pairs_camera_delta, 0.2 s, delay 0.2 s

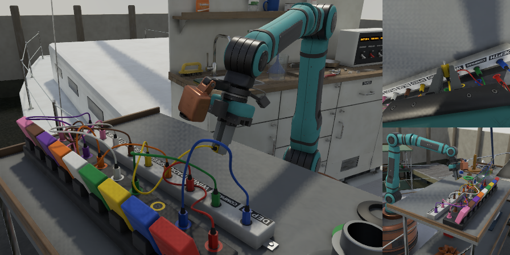R 69 49 772, -25 95 20, 55 31 -77, 16. Camera 436, 0 -93 -37

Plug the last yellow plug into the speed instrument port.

position x=-53 y=-22 z=-69 rotation rx=-12.4 ry=-11.8 rz=+12.9 grip=-16
